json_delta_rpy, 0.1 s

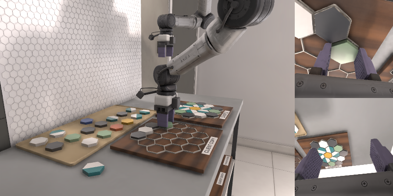R 230 -230 266, 0 0 -100, 0 -100 0, 94. L 51 174 40, 0 0 -100, 1 -100 0, 47. Base. Camera -243 872 309, 46 -86 -23, -88 -47 0

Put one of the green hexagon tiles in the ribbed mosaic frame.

{"left": {"position": {"x": 0.1, "y": -0.1, "z": 0.0}, "rotation": {"roll": 0.4, "pitch": 0.3, "yaw": -0.5}, "grip": 0.60}}
